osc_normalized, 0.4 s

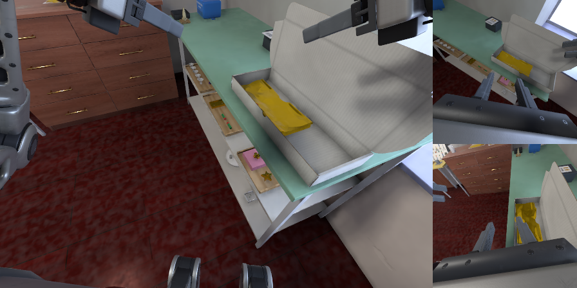R 462 -130 296, 63 52 -58, 64 -77 0, 47. L 462 132 297, 63 -53 -57, -65 -76 0, 46. Base. Camera 115 8 405, 63 7 -77, 10 -99 0

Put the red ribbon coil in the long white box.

[0.025, -0.068, 0.006, 0.000, 0.000, -0.035, 0.15, 0.000, 0.000, 0.000, 0.000, 0.000, 0.000, 0.17, -0.009, 0.000, 0.000]
